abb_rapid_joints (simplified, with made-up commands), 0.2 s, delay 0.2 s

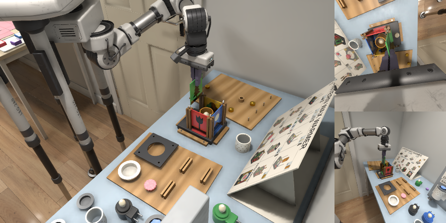R joints -47 105 71 120 67 98 44, 609 -108 218, 0 1 -100, -85 52 0, 2. Torso joints 593. Base. Camera 648 -860 754, -15 73 -66, 99 13 -8
MoveAbsJ [-47.2,105.3,71.2,120.4,67.4,98.0,44.0], v10, fine, tool0;
g_MoveTo 2.1;
Set_torso [592.8];
Set_base [0.0,0.0,0.0];

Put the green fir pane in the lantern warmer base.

MoveAbsJ [-47.3,104.1,73.1,121.6,69.3,96.7,43.7], v40, fine, tool0;
g_MoveTo 0.1;
Set_base [0.1,0.1,0.0];
